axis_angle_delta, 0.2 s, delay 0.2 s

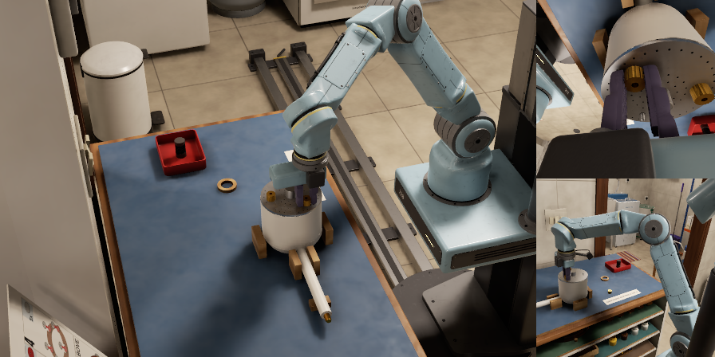R 516 252 1036, 0 0 -100, 100 1 0, 16. Camera 911 1550 2172, -18 -76 -62, -97 26 -3

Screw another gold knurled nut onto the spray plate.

position: 0.3 0.5 0.0; rotation: 0.00 0.00 -1.00 49.3; gripper: 0.0
